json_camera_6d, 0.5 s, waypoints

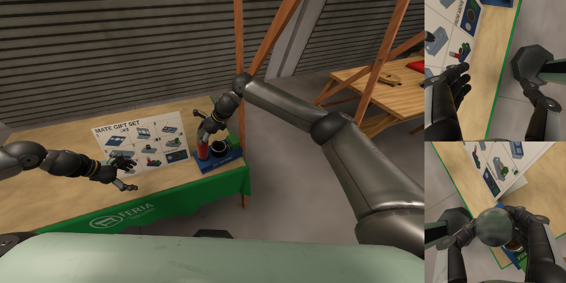R -48 -24 680, -46 49 74, 13 -79 60, 51, tips 0 -36 145, 23 23 146, 0 33 147, -23 30 146. L -351 153 616, 39 38 84, 47 70 -54, 92, tips 0 56 145, 23 -54 147, 0 -54 147, -23 -54 147. Base. Head 2 52. Camera 759, 0 -61 -79
{"right": {"position": [-0.048, -0.024, 0.680], "rotation": [-0.878, -0.375, -0.296, 0.135, -0.789, 0.600], "gripper": 0.051, "thumb": [0.000, -0.036, 0.145], "index": [0.023, 0.023, 0.146], "middle": [0.000, 0.033, 0.147], "ring": [-0.023, 0.030, 0.146]}, "left": {"position": [-0.351, 0.153, 0.616], "rotation": [0.789, -0.607, -0.092, 0.473, 0.697, -0.539], "gripper": 0.092, "thumb": [0.000, 0.056, 0.145], "index": [0.023, -0.054, 0.147], "middle": [0.000, -0.054, 0.147], "ring": [-0.023, -0.054, 0.147]}, "base": [0.000, 0.000, 0.000], "head": [0.033, 0.908]}

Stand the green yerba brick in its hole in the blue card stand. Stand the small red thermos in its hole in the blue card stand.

{"right": {"position": [-0.023, -0.010, 0.688], "rotation": [-0.809, -0.431, -0.399, 0.139, -0.800, 0.583], "gripper": 0.036, "thumb": [0.000, -0.014, 0.139], "index": [0.023, 0.013, 0.143], "middle": [0.000, 0.020, 0.144], "ring": [-0.023, 0.017, 0.143]}, "left": {"position": [-0.351, 0.153, 0.616], "rotation": [0.789, -0.607, -0.092, 0.474, 0.697, -0.539], "gripper": 0.092, "thumb": [0.000, 0.056, 0.145], "index": [0.023, -0.054, 0.147], "middle": [0.000, -0.054, 0.147], "ring": [-0.023, -0.054, 0.147]}, "base": [0.000, 0.000, 0.000], "head": [0.033, 0.908]}
